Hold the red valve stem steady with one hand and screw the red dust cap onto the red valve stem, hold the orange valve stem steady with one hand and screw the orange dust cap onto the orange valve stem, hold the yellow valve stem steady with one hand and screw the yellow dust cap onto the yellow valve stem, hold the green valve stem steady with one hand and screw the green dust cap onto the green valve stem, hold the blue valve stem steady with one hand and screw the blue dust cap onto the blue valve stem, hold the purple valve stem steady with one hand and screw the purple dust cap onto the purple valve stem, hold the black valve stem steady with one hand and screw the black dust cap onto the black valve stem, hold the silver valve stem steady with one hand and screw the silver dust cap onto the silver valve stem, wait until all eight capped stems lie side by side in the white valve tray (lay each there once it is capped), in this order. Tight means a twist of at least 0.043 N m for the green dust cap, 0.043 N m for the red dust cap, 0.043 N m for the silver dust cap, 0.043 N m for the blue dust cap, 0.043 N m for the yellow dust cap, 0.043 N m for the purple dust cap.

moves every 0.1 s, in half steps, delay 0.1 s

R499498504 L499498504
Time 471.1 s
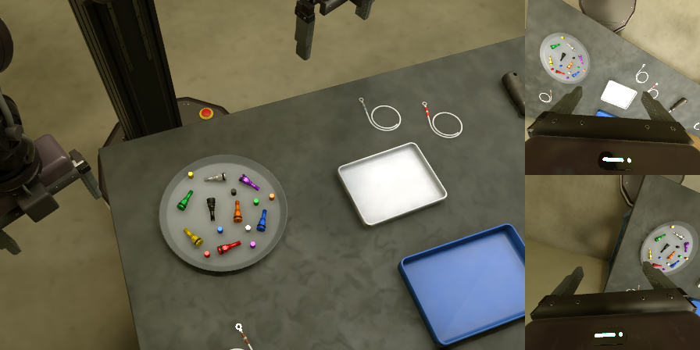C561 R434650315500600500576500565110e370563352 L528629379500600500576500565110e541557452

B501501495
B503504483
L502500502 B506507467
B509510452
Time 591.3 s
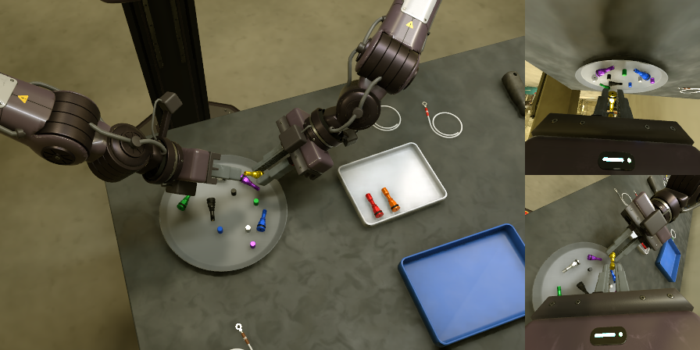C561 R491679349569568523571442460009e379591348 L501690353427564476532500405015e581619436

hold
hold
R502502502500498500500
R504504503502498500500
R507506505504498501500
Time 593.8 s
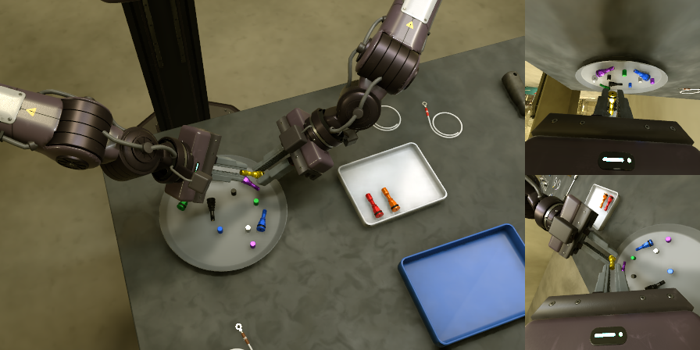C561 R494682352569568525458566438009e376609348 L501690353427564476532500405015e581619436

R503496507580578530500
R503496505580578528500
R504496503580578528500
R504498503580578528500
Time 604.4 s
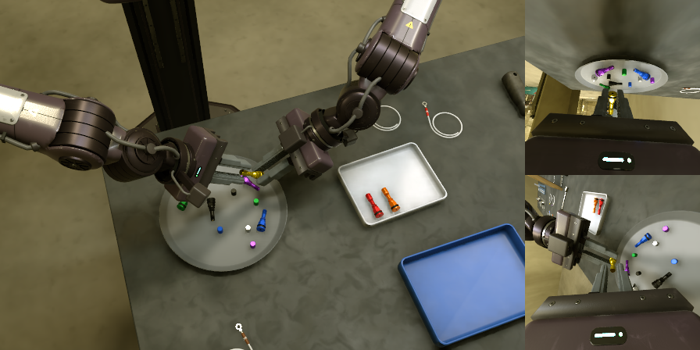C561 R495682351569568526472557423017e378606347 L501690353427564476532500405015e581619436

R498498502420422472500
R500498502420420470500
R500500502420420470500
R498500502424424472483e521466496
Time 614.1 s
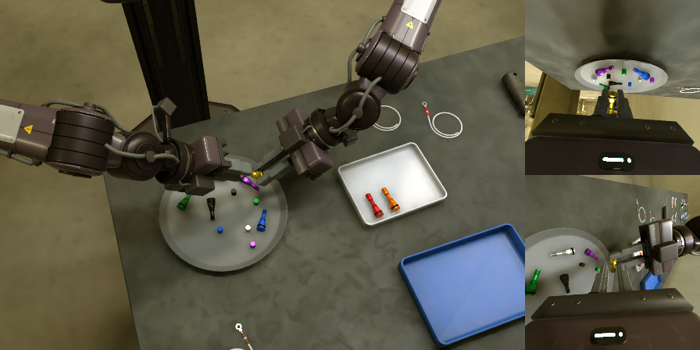C561 R495682351569568526570428503017e376633354 L501690353427564476532500405015e581619436

hold
hold
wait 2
R500498502466466488500e501484492
R500498502431432476500
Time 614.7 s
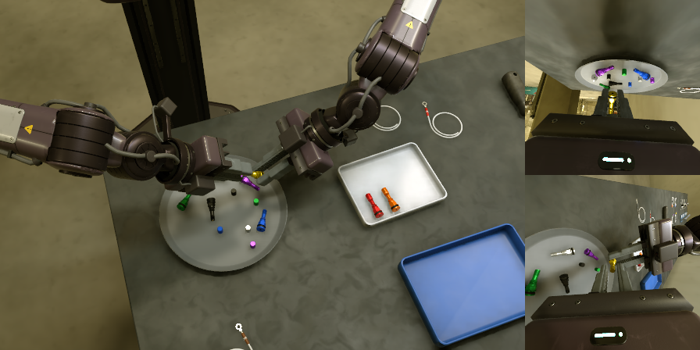C561 R495682351569568526566427519017e376631354 L501690353427564476532500405015e581619436

R498498502422422472500
R498500502420422470500
R498500502420422470500e499474492
R498498502420422472500
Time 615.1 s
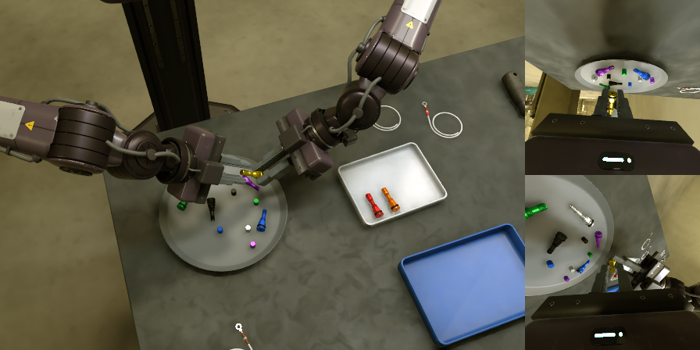C561 R495682351569568526517451586017e375626352 L501690353427564476532500405015e581619436

R498498502420422472500
R498500502420420472500
R498498502420420470500e504470491
R500498502422422470500
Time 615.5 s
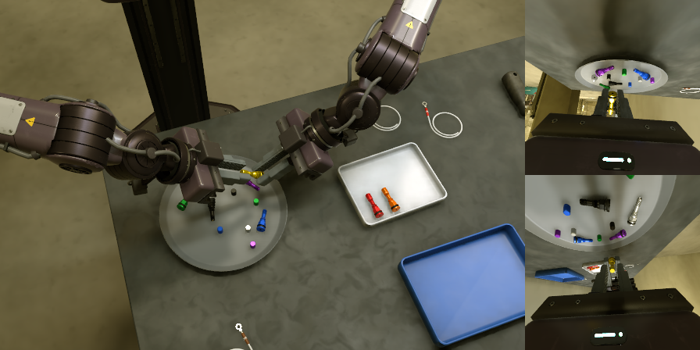C561 R495682351569568526455512588017e375620350 L501690353427564476532500405015e581619436

R500498502420422472500
R498500502420422472500
R498498502420422472500
R498498502420422470500
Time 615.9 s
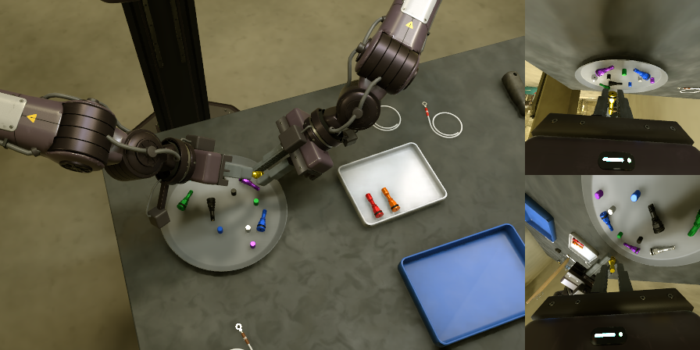C561 R495682351569568526427564525017e376615349 L501690353427564476532500405015e581619436

R498498502420420470500e507470493
R498498502420422472500
R500498502420422472500
R500500502422422470500
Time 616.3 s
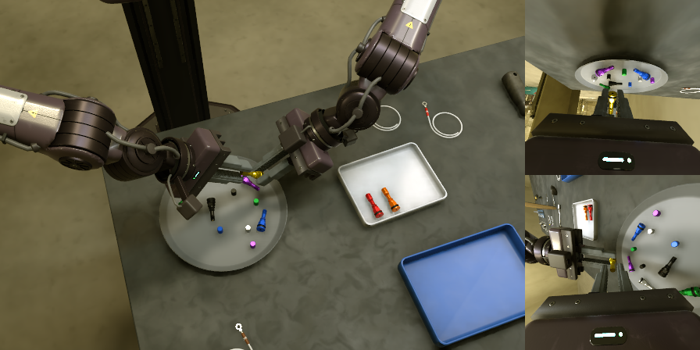C561 R495682351568568526454568442017e377609348 L501690353427564476532500405015e581619436

R498500502422422470500
R498498502420422472500e514466492
R498498502420422472500
R500498502420422470500
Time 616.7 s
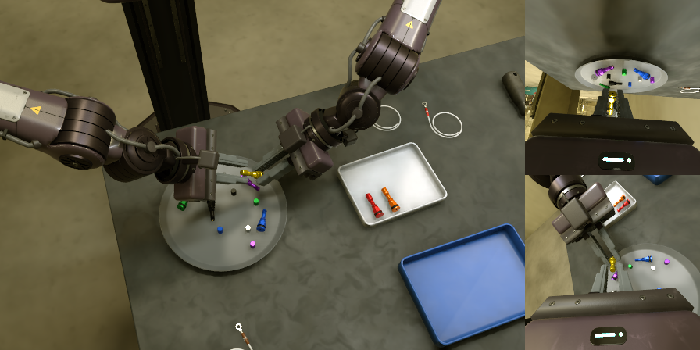C561 R495682351569568525515521403017e379602347 L501690353427564476532500405015e581618436

R500500502420420470500
R498498502426426473483
R498498502454456484500
hold
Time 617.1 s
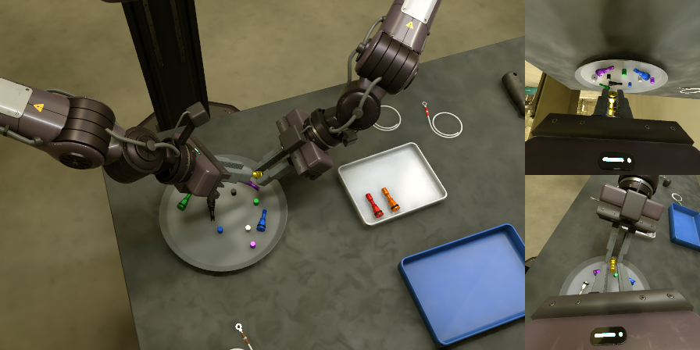C561 R495682351569568525559468425017e381597346 L501690353427564476532500405015e581619436

R498500502498498500500
hold
hold
R498498502506506503500
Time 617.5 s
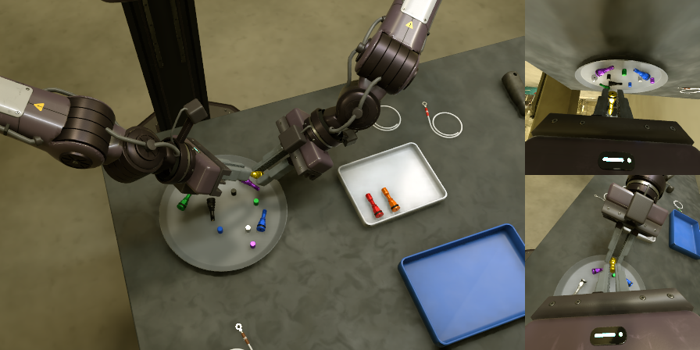C561 R495682351569568525559468426009e382597346 L501690353427564476532500405015e581619436

R498498502534534512500
R498500502565564524500e494524501
R498500502578576528500
R498498502580578528500
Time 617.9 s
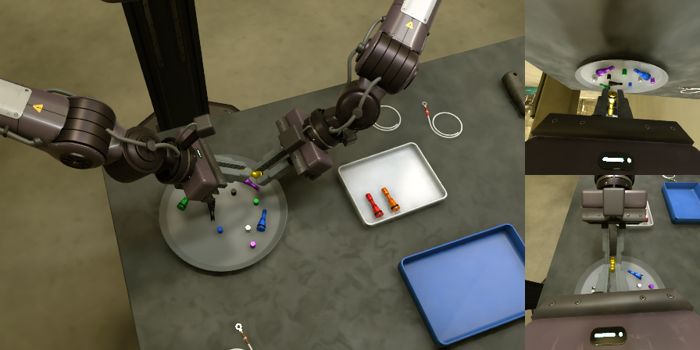C561 R495682351569568526525511404009e380602347 L501690353427564476532500405015e581619436

R498498502578578530500
R498500502580578530500e495522503
R500500502580578528500
R499500504578578528500
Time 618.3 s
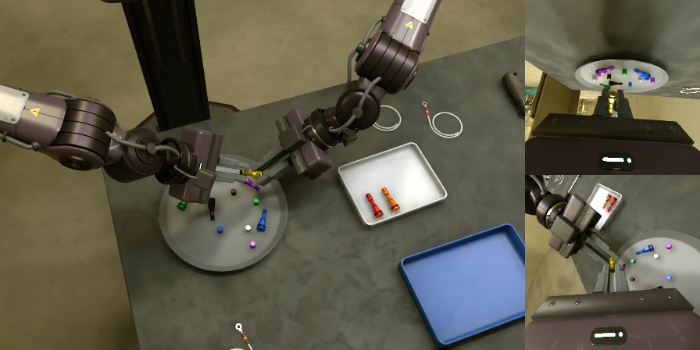C561 R495682351569568526463564432009e378608348 L501690353427564476532500405015e581619436

R497498504580578530500
R497498504580578530500
R500500502580578528500
R500500502580578528500e499522504
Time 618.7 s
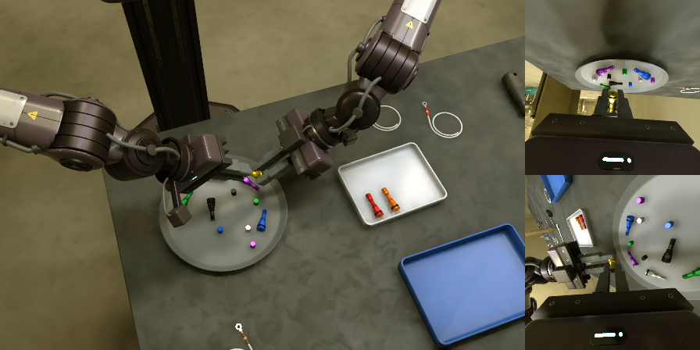C561 R495682351569568526428569512009e376615349 L501690353427564476531500405015e581619436

R497498504580578530500
R497498504580578530500
R499500504580578528500
R500498502578578528500
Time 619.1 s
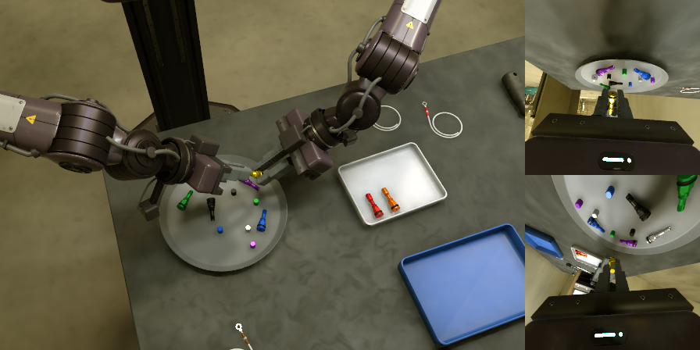C561 R495682351569568526448522582009e375620350 L501690353427564476531500405015e581619436

R500498502578578530500e504518503
R499498504580578528500
R499498504580578528500
R500498502580578528500
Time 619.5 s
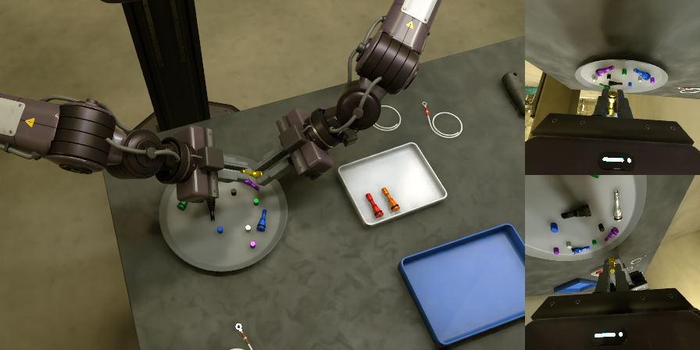C561 R495682351569568525507460591009e375625352 L501690353427564476532500405015e581619436

R500500502580578528500
R498500502580578528500e505520505
R498500502580578528500
R498498502574574527514
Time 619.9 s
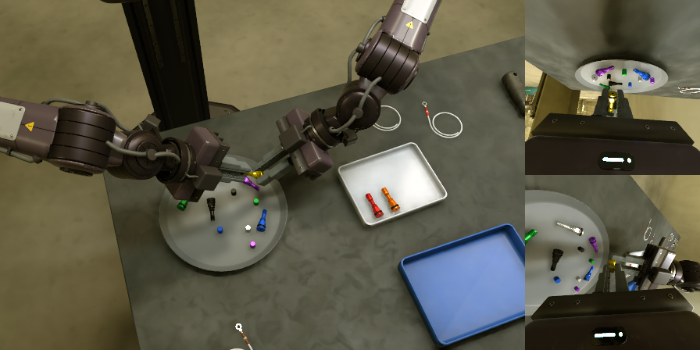C561 R495682351569568526560427532009e375631353 L501690353427564476532500405015e581619436

R498498502546546516508
R500500502515514505500
hold
hold
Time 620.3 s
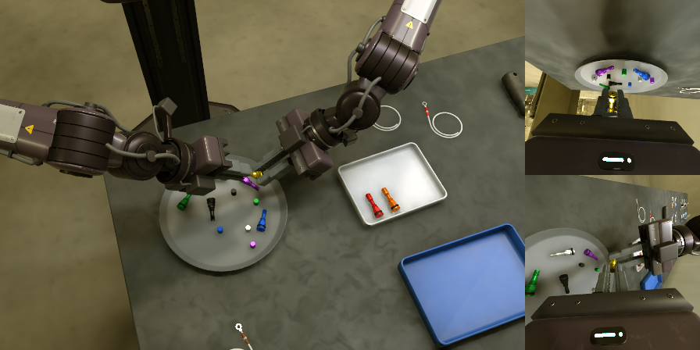C561 R495683351569568526570428504020e376633354 L501690353427564476532500405015e581619436

hold
R498498502494494497500
R498498502466466488500
R498498502435436476500
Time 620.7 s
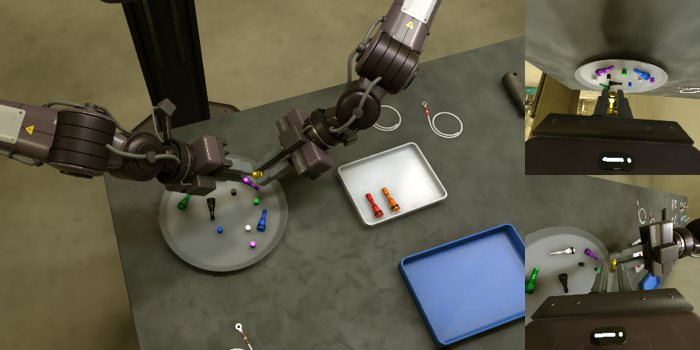C561 R495683351569568526565427520017e376632354 L501690353427564476532500405015e581619436

R500498502422424470500e500472490
R500498502420422470500
R498498502420422472500
R498500502420422472500
